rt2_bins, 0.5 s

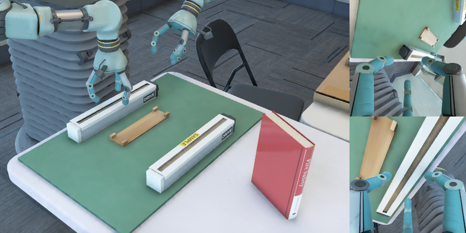R 438 -244 76, 2 0 -100, -99 11 -2, 80, tips 0 -48 146, 42 24 146, -41 24 146. L 476 -17 126, -7 -68 -73, 82 -46 34, 70, tips 0 43 147, 37 -21 147, -37 -22 147. Camera 1152 -1029 727, -44 69 -57, 83 55 2

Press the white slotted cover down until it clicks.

0 131 127 127 128 132 128 169 128 143 128 116 121 128 141 120 128 128 128 128 128 128 128 130 128 128 128 128 128 128 128 128 128
